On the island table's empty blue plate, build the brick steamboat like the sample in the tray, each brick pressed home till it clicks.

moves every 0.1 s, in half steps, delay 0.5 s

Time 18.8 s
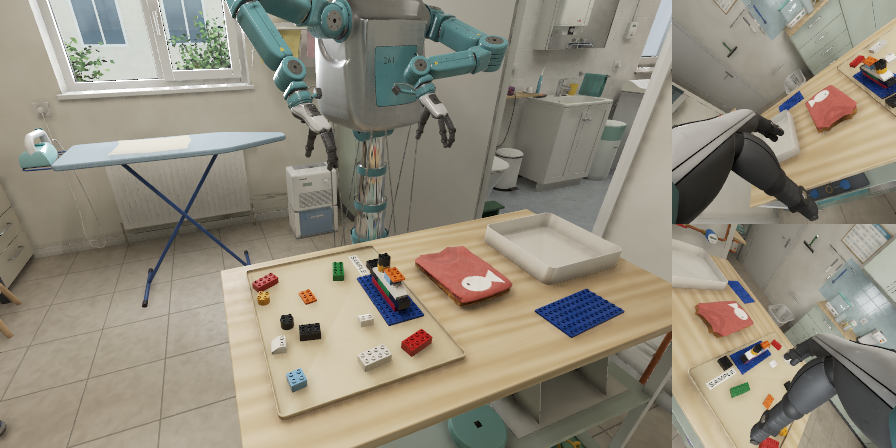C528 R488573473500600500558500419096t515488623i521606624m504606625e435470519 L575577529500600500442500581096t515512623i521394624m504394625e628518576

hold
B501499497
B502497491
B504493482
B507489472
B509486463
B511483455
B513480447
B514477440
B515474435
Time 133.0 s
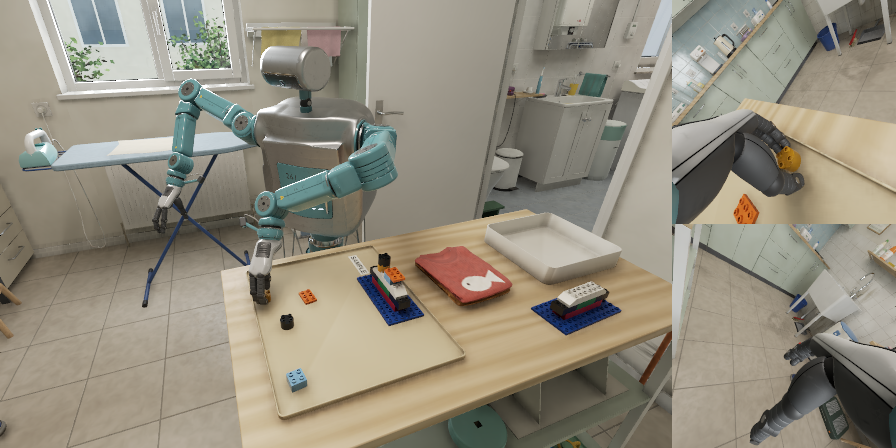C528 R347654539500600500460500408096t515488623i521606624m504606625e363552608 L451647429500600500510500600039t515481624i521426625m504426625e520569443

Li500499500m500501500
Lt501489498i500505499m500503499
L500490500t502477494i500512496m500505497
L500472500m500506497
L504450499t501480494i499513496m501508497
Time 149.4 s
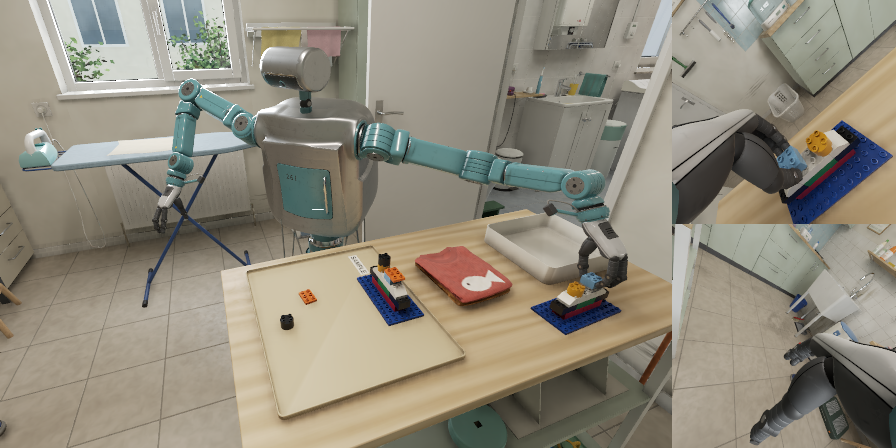C528 R347654539500600500460500408096t515488623i521606624m504606625e363552608 L648630417500600500465500594025t516475624i520434625m505435625e603590500

L500508500
L499506498
L500508500
L500510500
L500514500t502472491i501516495m499509497
L500518500504500502500
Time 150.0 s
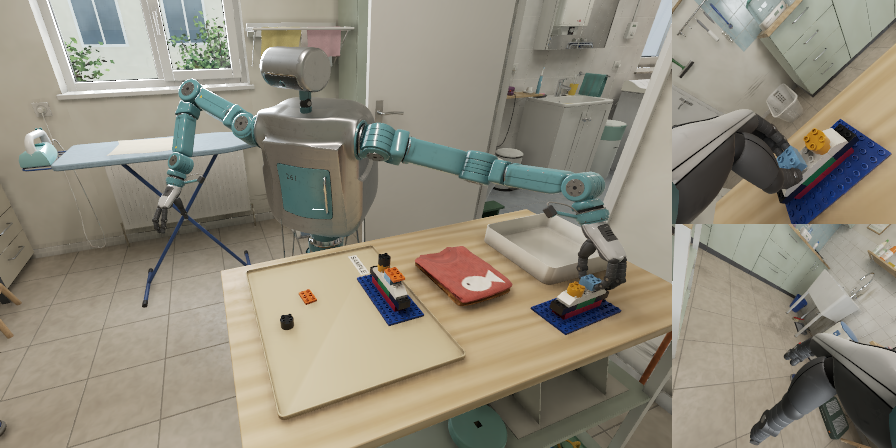C528 R347654539500600500460500408096t515488623i521606624m504606625e363552608 L648631417499600500466500594025t516475624i520434625m505435625e603590500

L502522499507500502500
L502520499507500502500
L503524500507500502500
L501524502500500500500
L501522504493500498500
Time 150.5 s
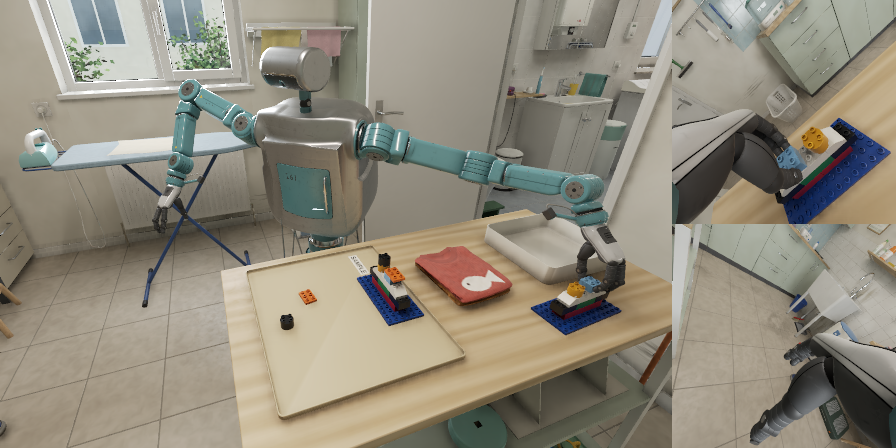C528 R347655539500600500460500408096t515488623i521606624m504606625e363552608 L648633417499600500466500594025t516475624i522434625m504435625e603591499

L501512504
L501502504503500500500
L500502503
Li498517494m501510496
L501502502
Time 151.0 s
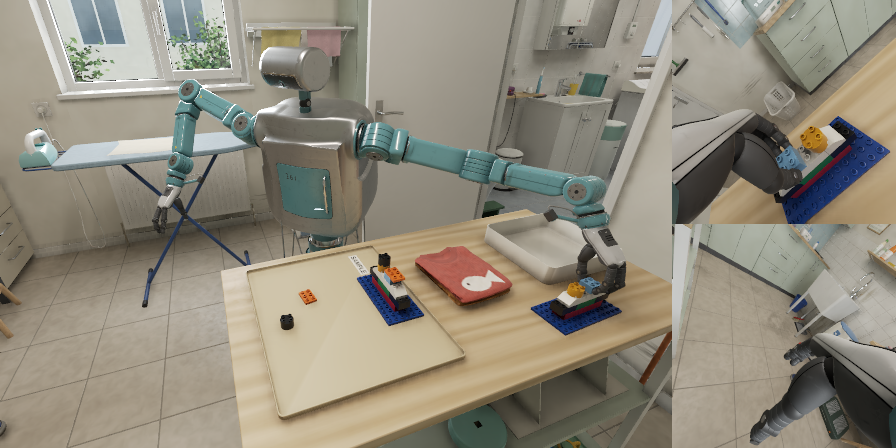C528 R347655539500600500460500408096t515488623i521606624m504606625e363552608 L648634416499600501466498594025t515476624i523435625m503435625e603589497

hold
hold
Lt502474492i498516495m501509497
Lt501487497i499508498m501504499
L501500502497498500500t500501500i501500500m499500500
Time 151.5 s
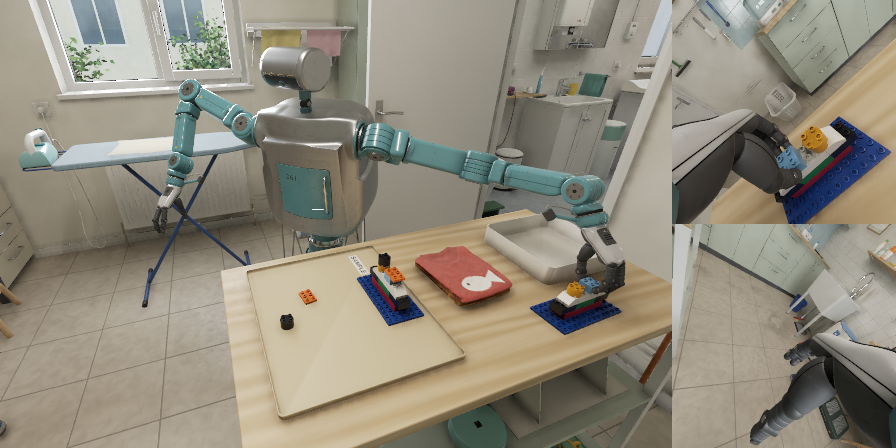C528 R347654539500600500460500408096t515488623i521606624m504606625e363552608 L648633417499600501466499594025t515475624i522435625m503435625e603590499

Li501499500m500499500
Lt500501500i500498500m500499500
Lt500501500i500498500m500498500
Lt500503500i500497500m500497500
Lt500508500i500491500m500490500
Lt500510500i499489500m500488500
Lt500506500
Lm501495500
L499496498i500498500
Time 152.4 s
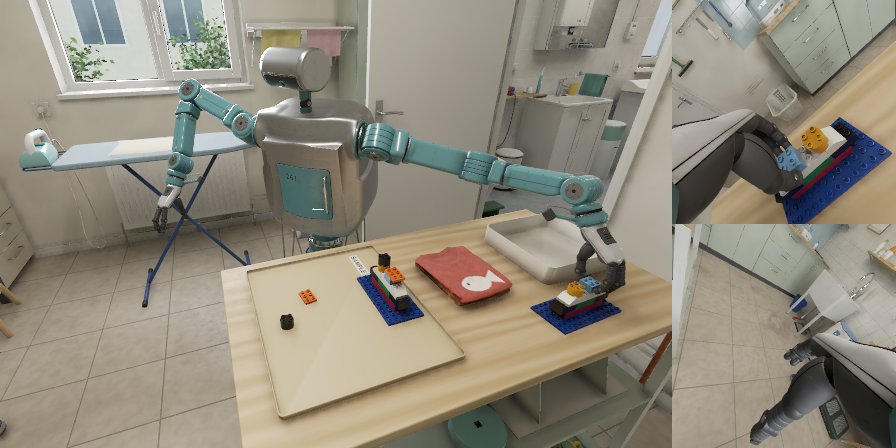C528 R347654539500600500460500408096t515488623i521606624m504606625e363552608 L648633417500600500465500594030t515478624i522432625m504433626e603591500

L497480500
L490464501
L467452498
L442452496e503508519
L411460493500502500500e501518523
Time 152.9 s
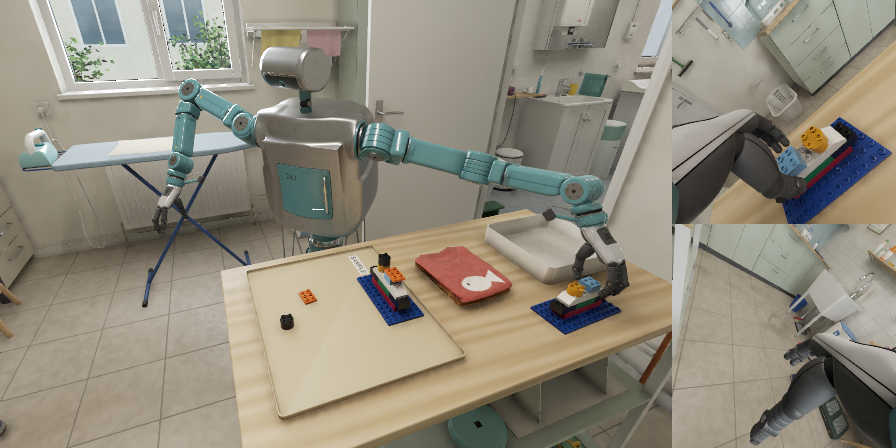C528 R347654539500600500460500408096t515488623i521606624m504606625e363552608 L648633417500600500465500594051t515487624i521421625m504420626e603591500

L389474491
L376488492501502502500
L370496491501502502500
L370500491501504502500e500504503
L370500491e498500488
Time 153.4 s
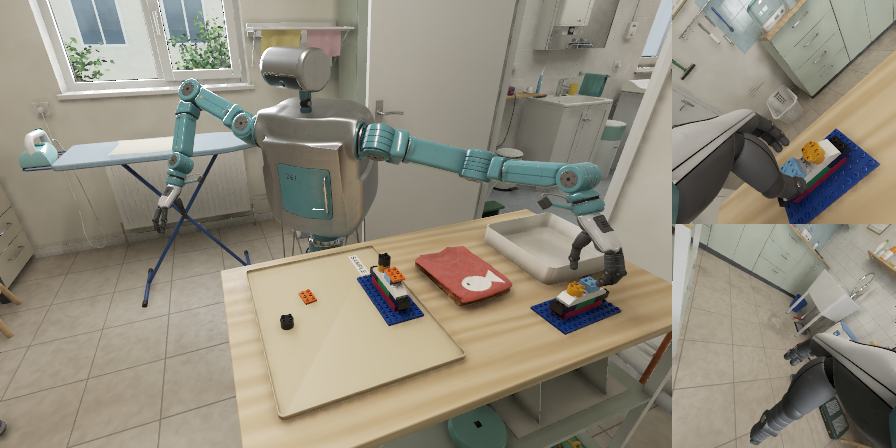C528 R347654539500600500460500408096t515488623i521606624m504606625e363552609 L642624416500600500465500594052t515487624i521420625m504419626e604590502

L370500491e498494478
L370500491500502500500e498482470
L372502490500504500500e497474459
L372502490e495466450
L370500491500502503500e490460441
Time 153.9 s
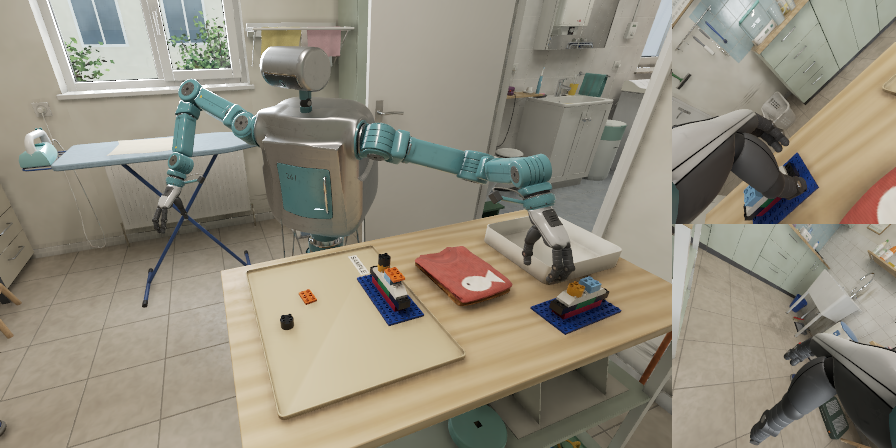C528 R347654539500600500460500408096t515488623i521606624m504606625e363552608 L610620414500600500467500594052t515487624i521420625m504419626e604593507

L370500491500502503500
L372500490
L372502490501502502500
L373500491
L371498493500502500500
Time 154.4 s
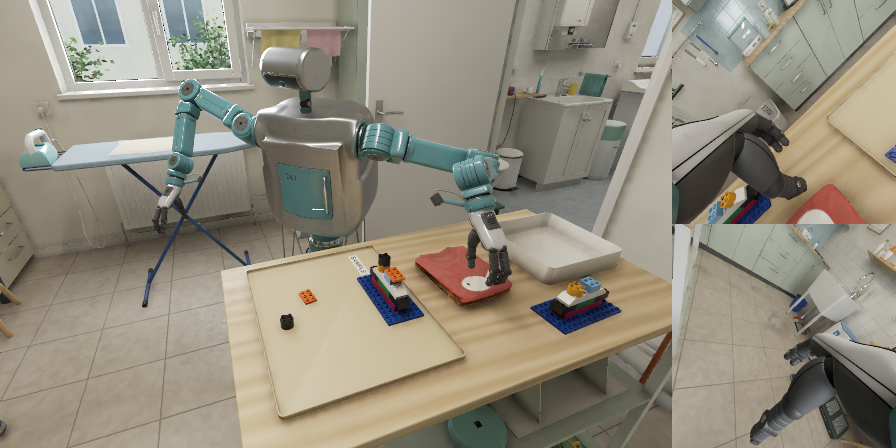C528 R347654539500600500460500408096t515488623i521606624m504606625e363552608 L576620412501600500469500595052t515487624i521420625m504419626e603588498

L370498491
L369500489500504503500
L370500491
L373500491
L372500490500502500500e388470440
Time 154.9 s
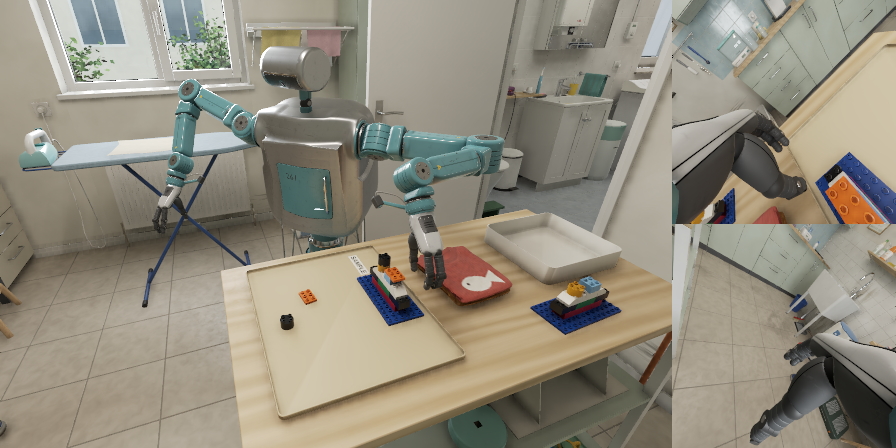C528 R347654539500600500460500408096t515488623i521606624m504606625e363552608 L542621409500600500471500596052t515487624i521420625m504419626e595572476

L370502491e377476449
L373510491498504501500e380490459
L379522492e385506468
L396544493e397520476
L417558494500502500500
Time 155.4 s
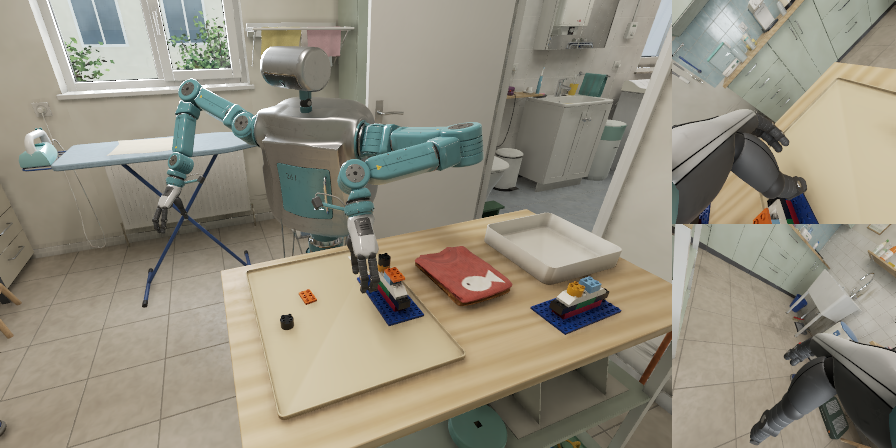C528 R347654539500600500460500408096t515488623i521606624m504606625e363552608 L508620407500600500473500596052t515487624i521420625m504419626e570560454

L448564497
L475562498
L492552499
L498540501
L500520500
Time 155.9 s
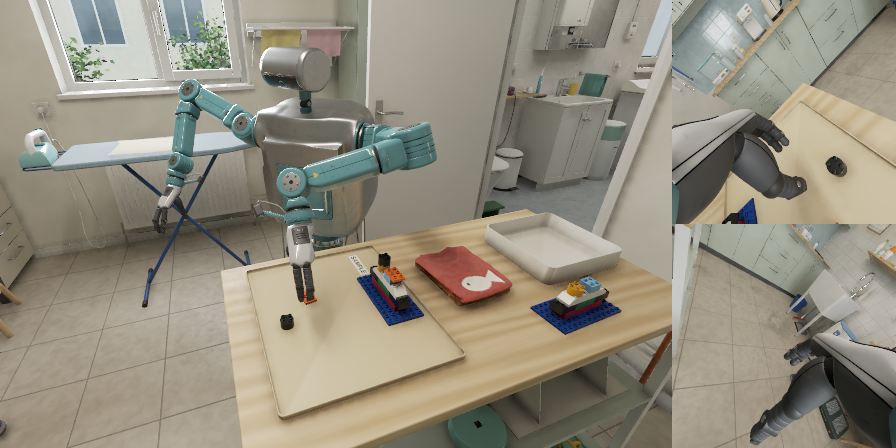C528 R347655539500600500460500408096t515488623i521606624m504606625e363552608 L476626405500600500474500597052t515487624i521420625m504419626e539559444

hold
L500500500
hold
hold
L502516499t500494500i500505500m500505500
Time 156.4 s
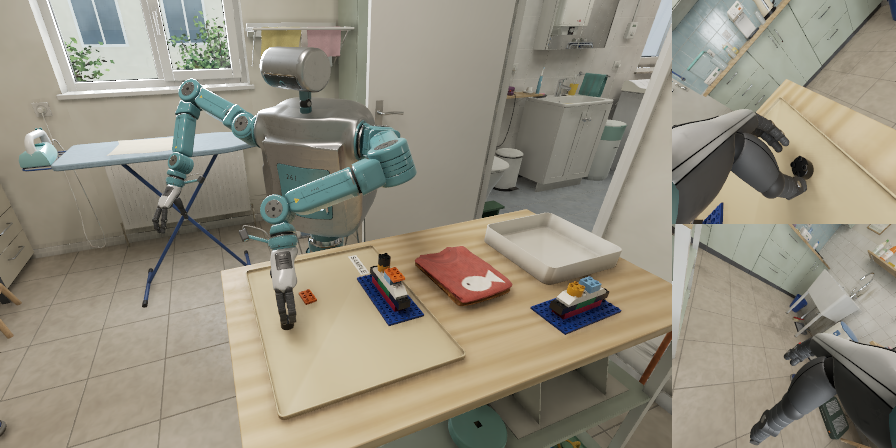C528 R347654539500600500460500408096t515488623i521606624m504606625e363552608 L468640404500600500475500597052t515487624i521420625m504419626e530567442

L502532499e494510499
L503536500i500505500m500505500
L500528500t500496500i500505500m500506500
L500516500t500496500i500505500m500506500
L500506500t500496500i500505500m500506500
Lt500496500i500504500m500506500
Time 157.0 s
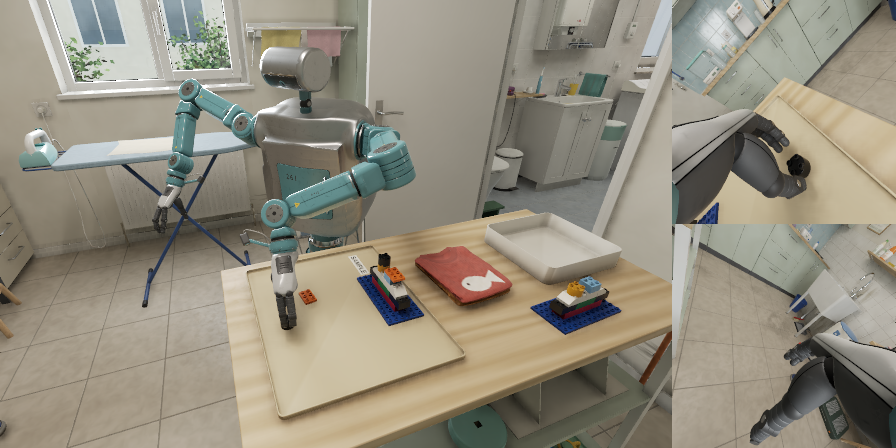C528 R347654539500600500460500408096t515488623i521606624m504606625e363552608 L469643404500600500475500597047t515484624i521422625m504422626e530568442

Lt500496500i500504500m500506500
Lt500495500i500504500m500506500
Lt500495500i500504500m500506500
Lt500499500i499500500m500502499
Lt500488497i500506498m500504498
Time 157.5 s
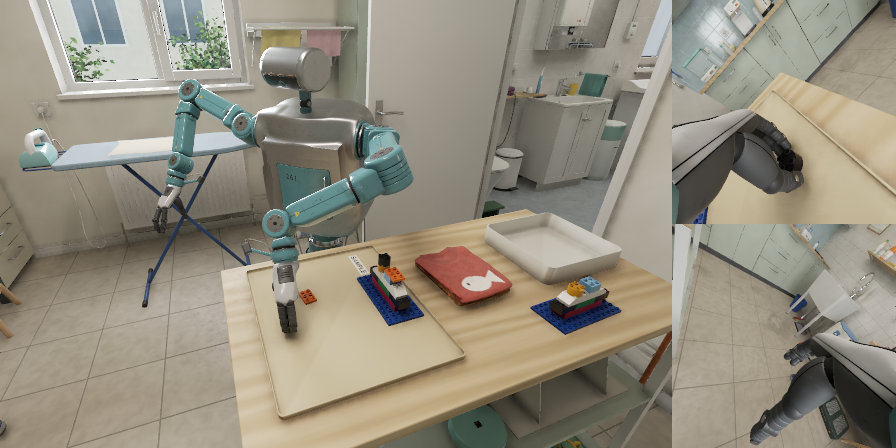C528 R347654539500600500460500408096t515488623i521606624m504606625e363552608 L469648404500600500475500597033t515478625i521430625m504431626e529571442

Lt501477493i500512496m500507496
L500490500t502470489i500517494m500510495
L500472500m500511496
L503446500t502479494i499513496m500510497
L508424501t502481494m501509497
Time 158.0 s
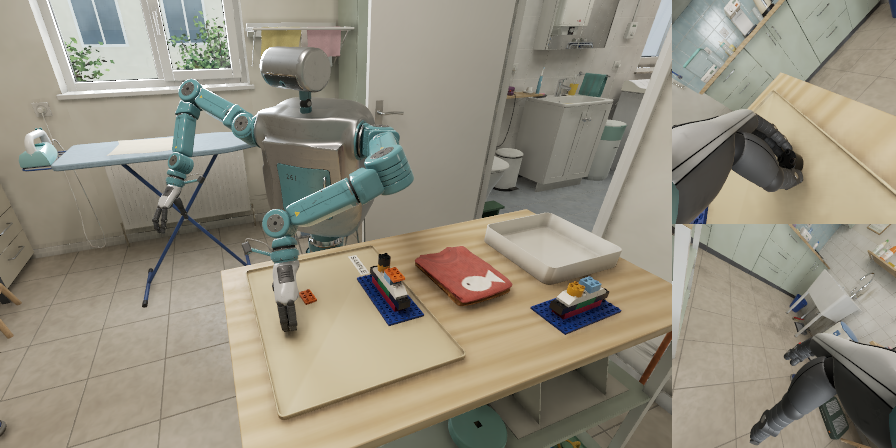C528 R347654539500600500460500408096t515488623i521606624m504606625e363552608 L469648404500600500475500597027t515476625i521433625m504435626e529571442

L527410501e538450508
L554404502500498500500e564442514
L583414503e586454519
L609440506500498500500t502478493e608470527
L623468507500496500500t502475492i499515495m500510496
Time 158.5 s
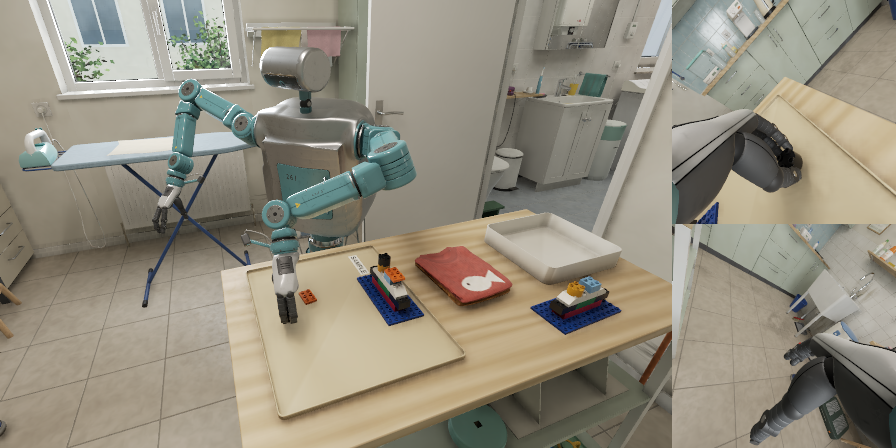C528 R347654539500600500460500408096t515488623i521606624m504606625e363552608 L469640404500600500475500597023t515474624i522434625m504435626e530568442

L629486507t503473491i499517495m500511496
L630496506502496499500t503472490i498518494m500512495
L632500505
L633500506e604534572
L633500506502496499500
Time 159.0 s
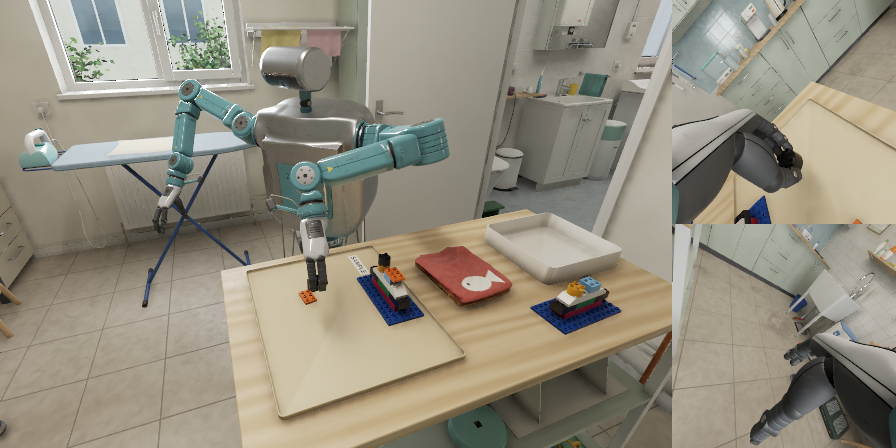C528 R347655539500600500460500408096t515488623i521606624m504606625e363552608 L489620405500600499474500596024t515474624i522434625m504435626e549556446

L633500506
L630502506500496500500
L630500506
L633500506499496498500e550562588
L633500506e537562581
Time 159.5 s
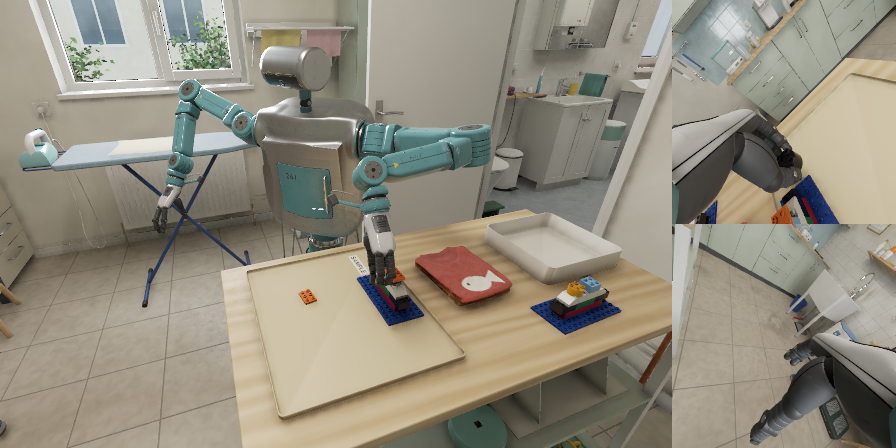C528 R347654539500600500460500408096t515488623i521606624m504606625e363552609 L524619407500600500471500596023t516474624i520435625m504436625e580562461

L632500505502498499500e527560576
L630500506502498499500
L631500508500496500500
L633502506
L633500506499498498500t501472490m501511496e504522533
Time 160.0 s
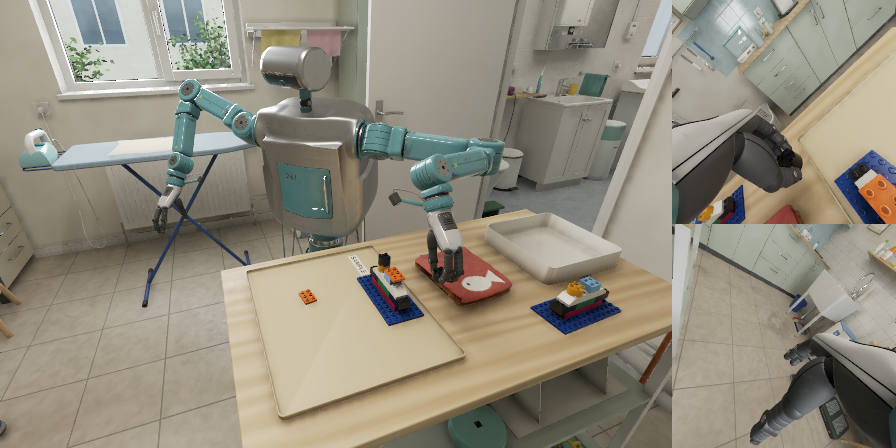C528 R347655539500600500460500408096t515488623i521606624m504606625e363552609 L559619409500600500468500595023t516474624i520435625m504436625e599577484

L631500508500496497500e501518520
L630500506e500510513
L624502506e501498504
L617506506499498498500e500496497
L600510505e499496490
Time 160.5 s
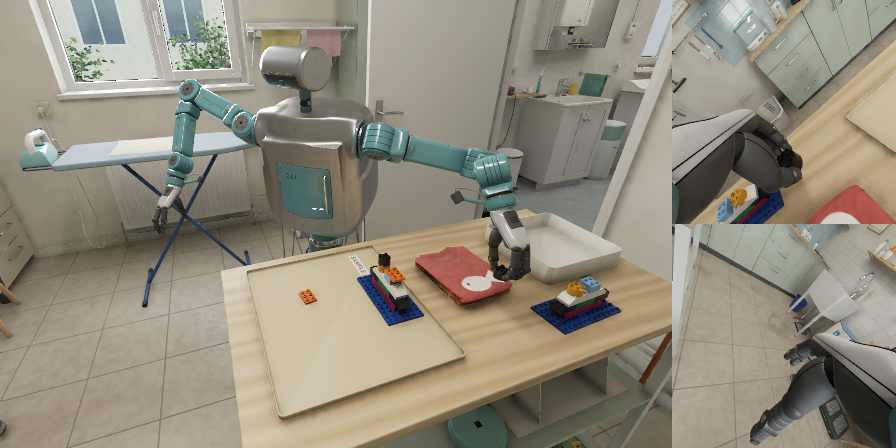C528 R347654539500600500460500408096t515488623i521606624m504606625e363552609 L593619410499600500466500594023t516474624i520435625m504436625e604588501

L581514503e498496486
L558520501
L534526500
L517522502
L506512501502498499500t501479493i500513496m501509496
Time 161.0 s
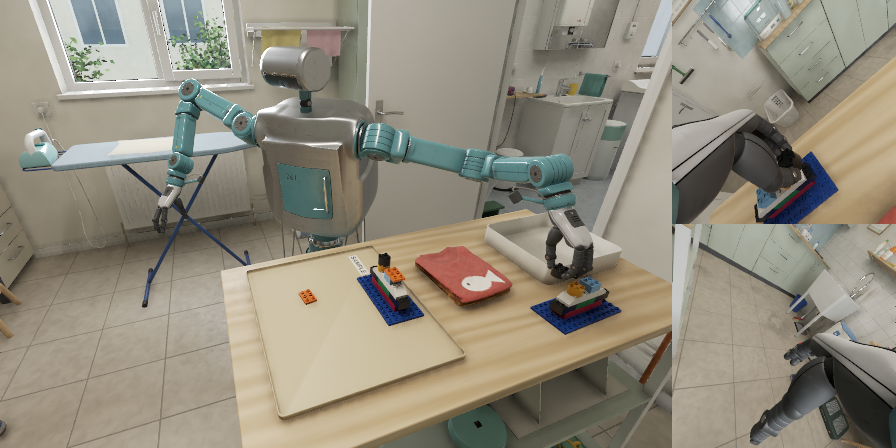C528 R347654539500600500460500408096t515488623i521606624m504606625e363552609 L626620412499600500464500593023t515474624i520435625m504436626e604590503

Lt501480494i500512496
hold
Lm500508497
hold
L498504501497498500500
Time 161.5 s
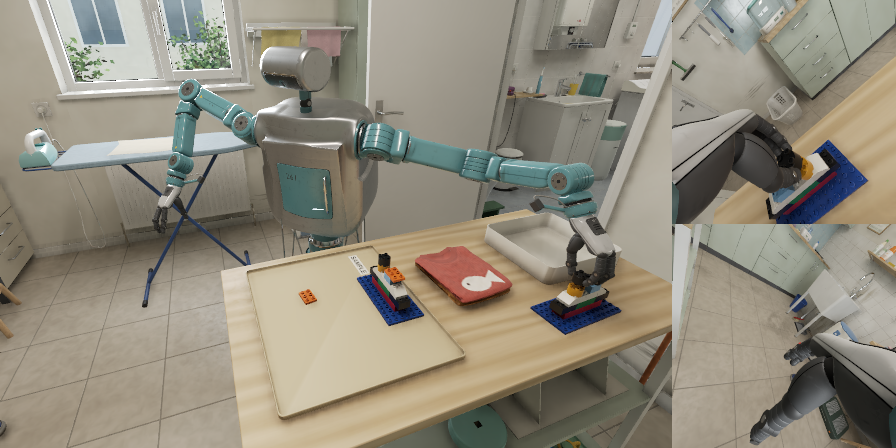C528 R347654539500600500460500408096t515488623i521606624m504606625e363552609 L637625412500600500464500593023t515474624i520435625m504436626e604590501

L498510501
L500510503
L500508500
L500506500
L500508500
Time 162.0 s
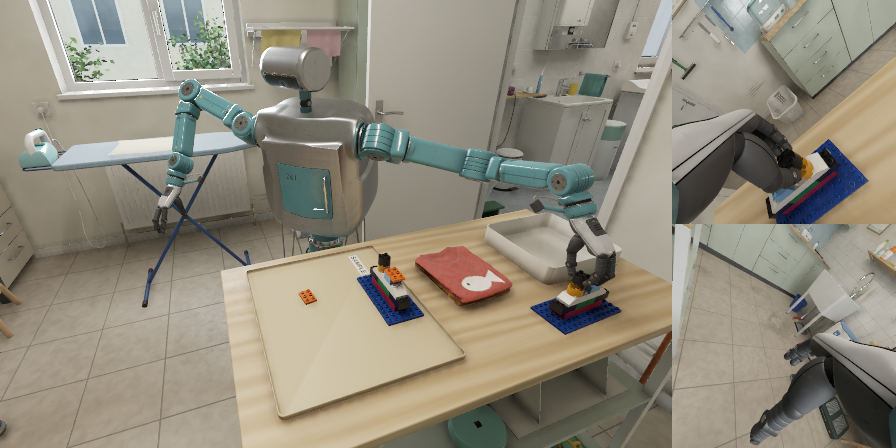C528 R347654539500600500460500408096t515488623i521606624m504606625e363552609 L637625412500600500463500593024t515474624i521435625m503436625e604589501

L500510500
L500512500
L500516500504500502500t502477493i500513496m501509497
L502520499505500503500t502474491i500515495m501510496
L502522499507500505500t503471490i499517494m501511495
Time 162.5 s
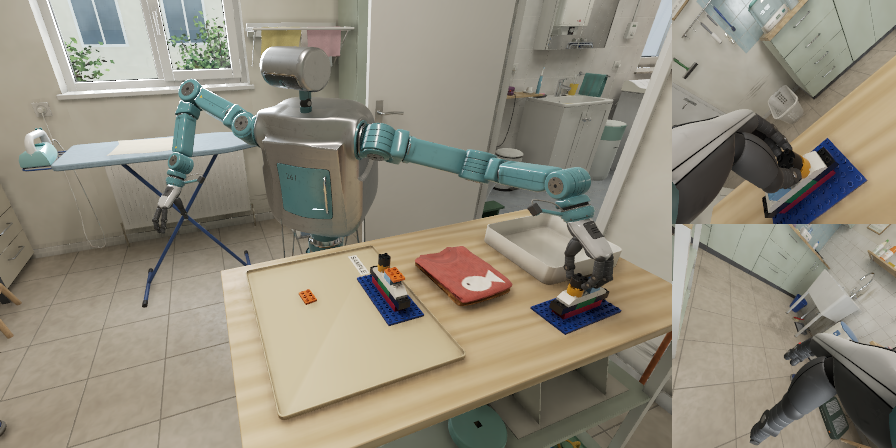C528 R347654539500600500460500408096t515488623i521606624m504606625e363552609 L637627413500600499462501593024t515474624i521435625m503436625e604590502

L502520499i499516495m501511496
L501522502498500501500
L500520503493500498500m501510497
L500510503
L500502500504500499500
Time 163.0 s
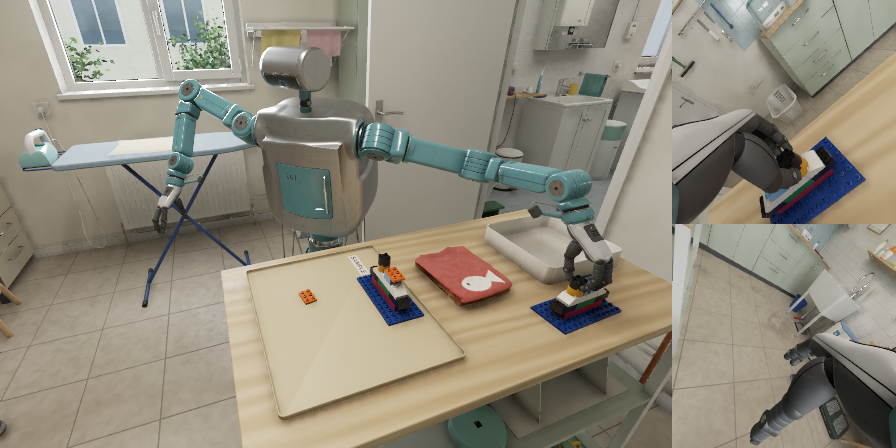C528 R347655539500600500460500408096t515488623i521606624m504606625e363552608 L637629412499600501462499593023t514474624i521435625m504436625e604590501

L499502498
hold
hold
L501502502
hold
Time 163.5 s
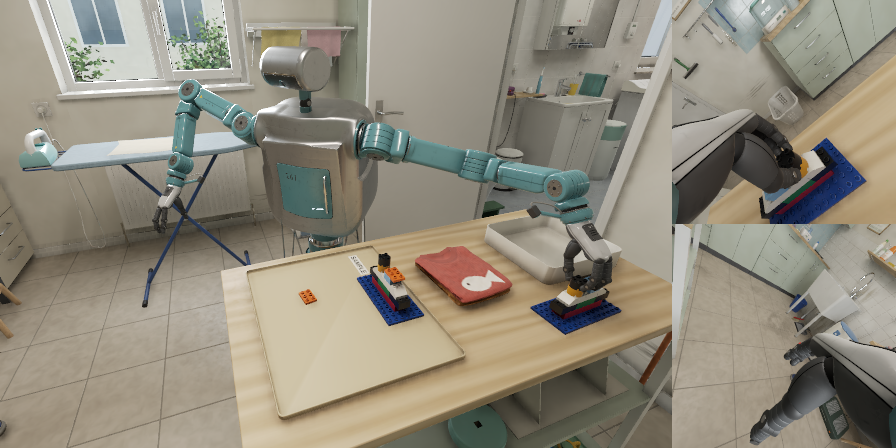C528 R347655539500600500460500408096t515488623i521606624m504606625e363552608 L637629413499600498462501593023t515474624i521435625m504436625e604591503

Lt501485496i499509497m500506498
L501500502499500498500t499500500i500501500m500501500
Lt500501500i500499500m500499500
Lt500501500i500498500m500498500
Lt500501500i500498500m500498500
Lt500502500i500497500m500497500
L500494500t500507500i500492500m500490500
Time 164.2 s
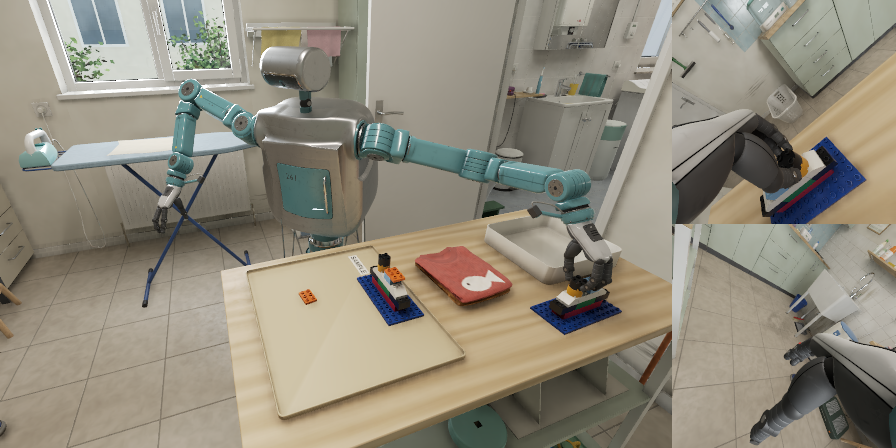C528 R347654539500600500460500408096t515488623i521606624m504606625e363552609 L637628412500600500462500593024t515474624i521435625m504436626e604590502

L500482500t500511499i500488500m500487499
L499468498t501508500
L499458498
L500456500
L500464500501498502500e498494488
L500476500e498498488
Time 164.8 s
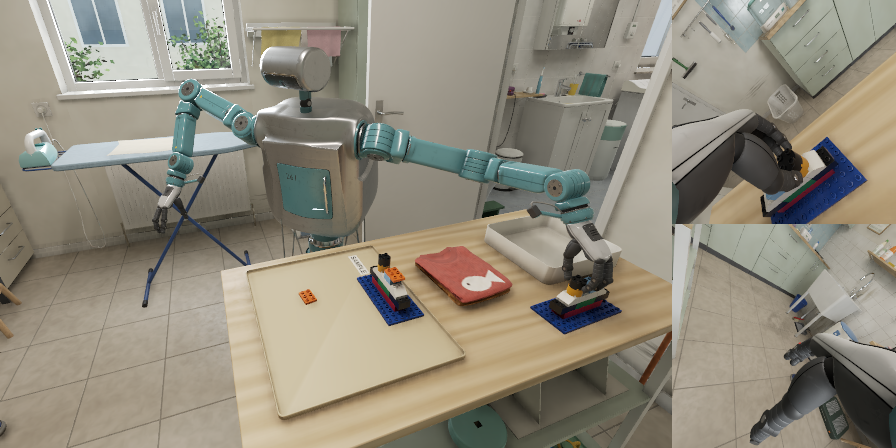C528 R347654539500600500460500408096t515488623i521606624m504606625e363552609 L637628413500600499462501593034t515479624i521429625m504430626e604590502

hold
hold
hold
Li500498500
Lt500506501i499492501m500510497
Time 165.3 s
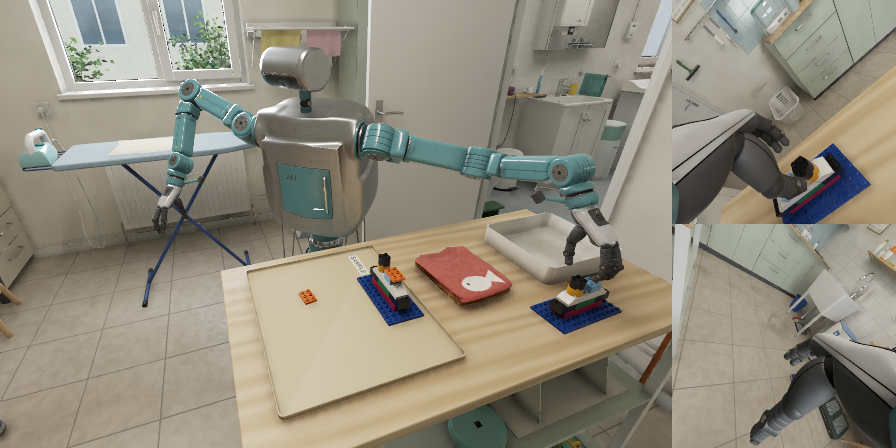C528 R347654539500600500460500408096t515488623i521606624m504606625e363552609 L637619413500600500462500593052t515487624i521420625m504420625e604588501

Lt500515501i497484501m501529479
Lt500519500i495479499m502534460
Lt500519497i495486498m502523457
Li497491498m501509475
hold
Lm500500495
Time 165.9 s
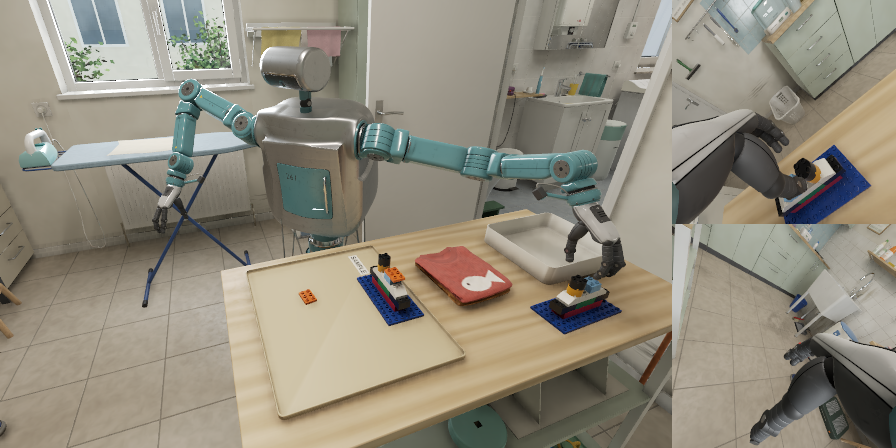C528 R347654539500600500460500408096t515488623i521606624m504606625e363552609 L637617413500600500462500592053t515488625i521417626m504422624e604588500

Lt500501500
hold
Lt500496502i500502501
L493490501t500486502i500508501
L481476503t500484501i499512501
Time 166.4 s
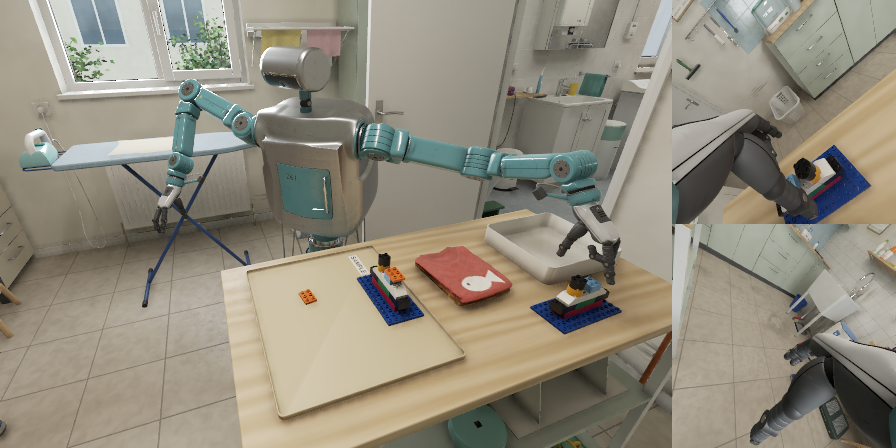C528 R347654539500600500460500408096t515488623i521606624m504606625e363552609 L637617413500600500462500592070t515512623i516395624m506457578e604588500

L457472505500502500500t500488500i499512497
L431476508502506499500i499511491
L404484510500514500500i500512484
L385490512500524500500t500501497i501511485e499522521
L374496514501532502500t500496494i501503493
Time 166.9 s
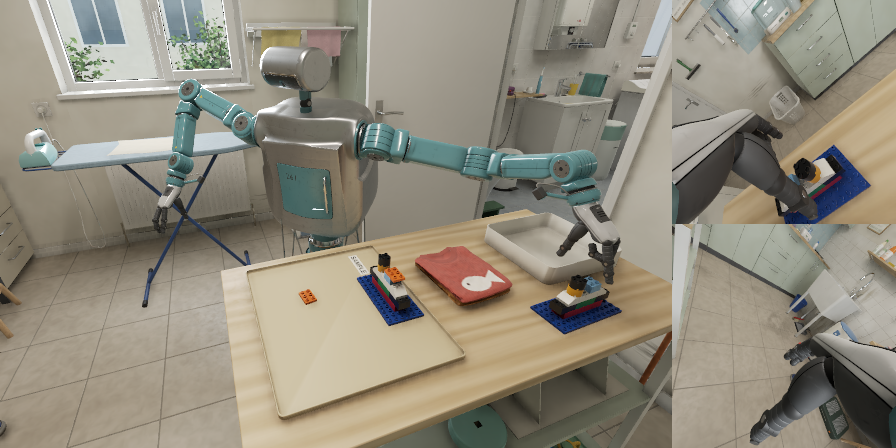C528 R347654539500600500460500408096t515488623i521606624m504606625e363552608 L636617413500600500462500592066t515509624i516400625m506456574e604588500

L371498514501534502500t501490486i501502497
L369500515501534502500t500489484e499506506
L369500515501536502500t500492490i500500499e499506498
L368500514500536503500t500497501i501506498m500500499e498498488
L368500514500536503500t500500499i500501500m501500500e499492483
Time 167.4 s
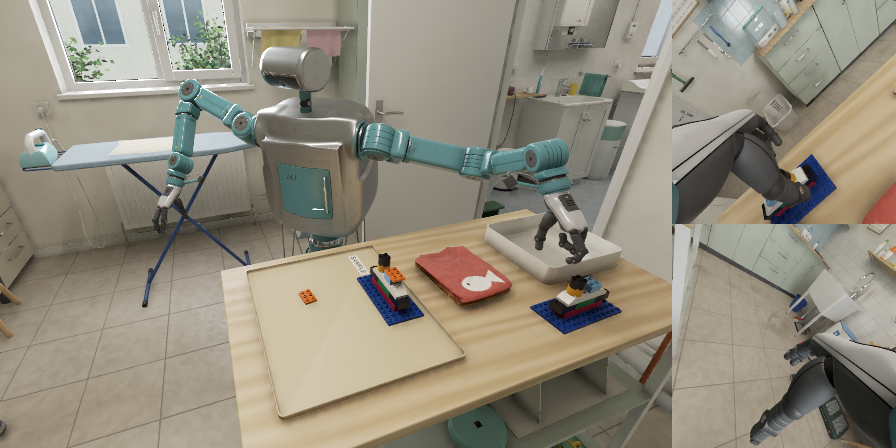C528 R347654539500600500460500408096t515488623i521606624m504606625e363552609 L617611415501600500471501596042t515496624i515422610m506456574e604590505

L368502514501534502500t500499498i500502500e498486473
L368500514501534502500t499503498i499497501m500500501e497480466
L368500514501534502500t500501499i500499500e497474459
L371500514500534503500t501499498i500499500
L371502514501536502500t501498498
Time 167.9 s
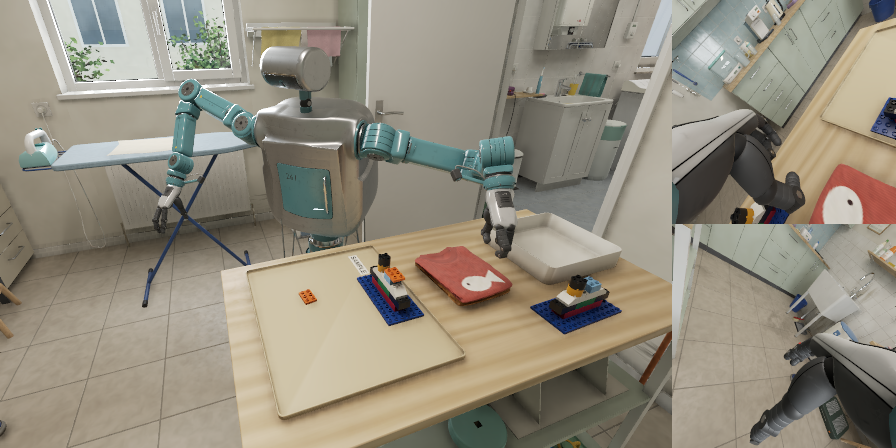C528 R347654539500600500460500408096t515488623i521606624m504606625e363552608 L583611419501600500501500600028t516484610i516424607m506456574e604592506

L370500512500536500500
L369500515500534500500
L369500515500534503500
L371500514500534503500
L371500514501534502500e438440419
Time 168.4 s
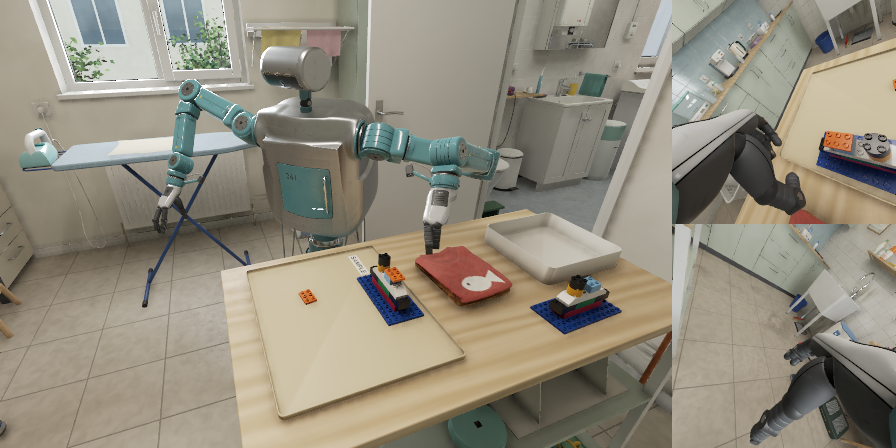C528 R347655539500600500460500408096t515488623i521606624m504606625e363552608 L548611422500600500532500595028t516484608i516424607m506456575e603585496

L372510513501534502500e428440420
L374524511498534501500e418450423
L388552510498534501500e421476430
L407578510500534503500e423500442
L435594507500530503500
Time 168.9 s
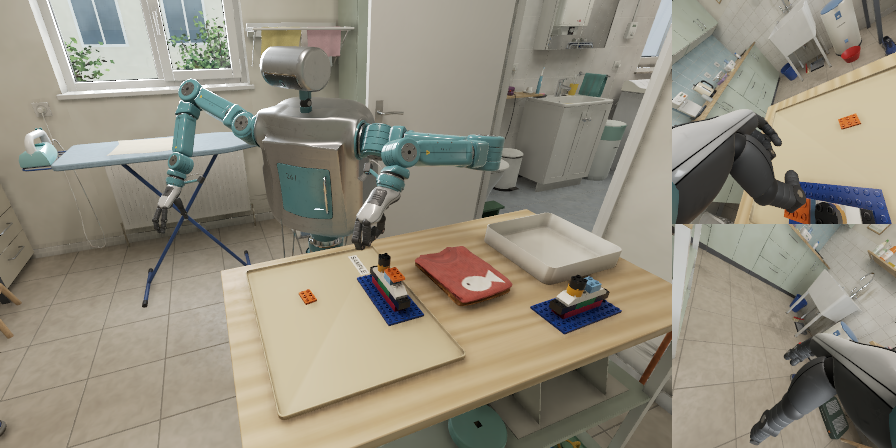C528 R347654539500600500460500408096t515488623i521606624m504606625e363552608 L517611426501600500557500582027t516483607i516424607m506456575e594571476

L463602502498526501500
L483594498498518501500
L496580498
L502562499
L502544499
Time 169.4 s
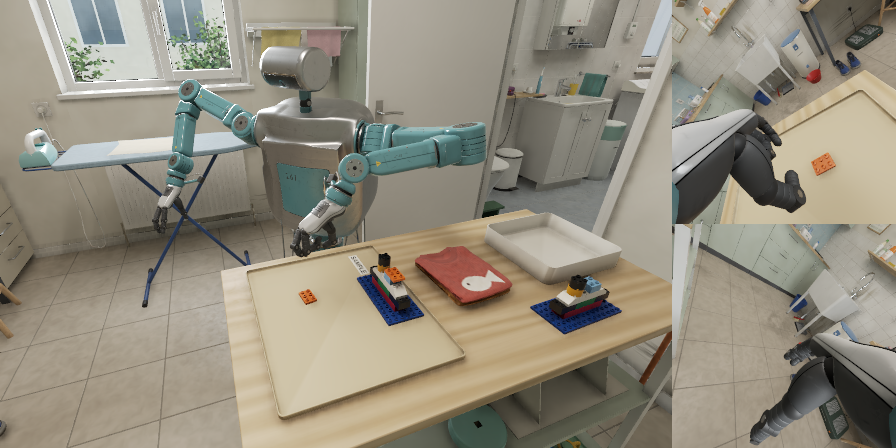C528 R347655539500600500460500408096t515488623i521606624m504606625e363552608 L483621430501600500581499558027t516483607i516424607m506456575e574561456

L502526499
L500510500500502500500
hold
L499498498500500500500
hold
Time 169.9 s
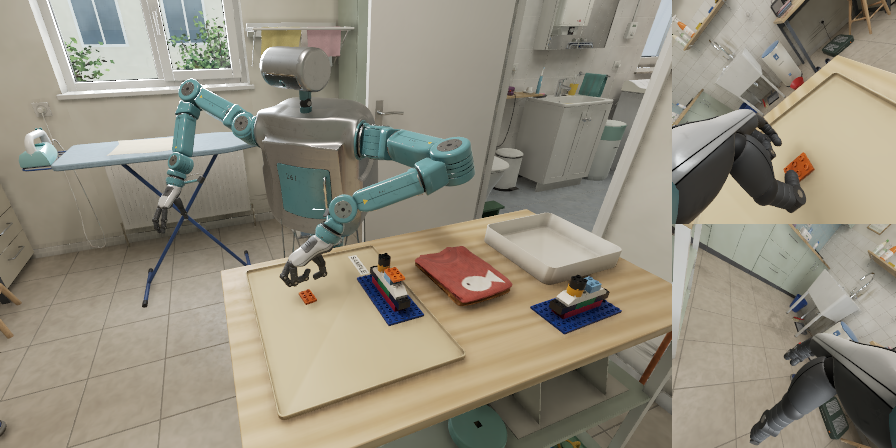C528 R347654539500600500460500408096t515488623i521606624m504606625e363552608 L478644430500600500588500547027t516483607i516424607m506456575e567570451

L502504499
L502518499e499504498
L502530499e491506495
L500530500e491510495
L500522500e496512498
L500510500
